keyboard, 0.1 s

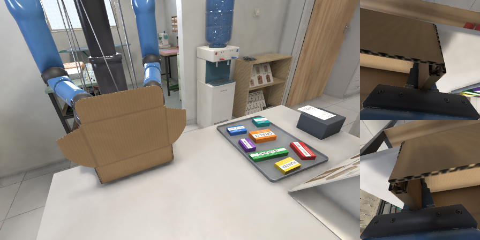R -296 422 428, 19 86 -47, 93 0 37, 13. L -75 421 523, 19 87 -46, 93 -1 38, 13. Base. Camera 1234, -3 51 86, 100 5 0

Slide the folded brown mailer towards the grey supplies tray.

R> x9 L> x8 B 12 20 0.0
